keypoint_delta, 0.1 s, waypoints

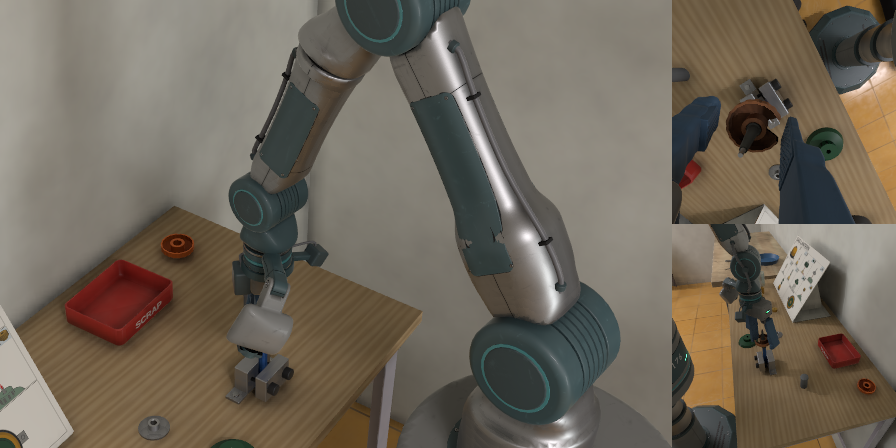R -43 1050 1120, 0 100 0, 18 0 -98, 67. Base. Camera 1168, 3 60 80, 100 -5 0

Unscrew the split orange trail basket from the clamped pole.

R484500501546500496454500504 B501500500
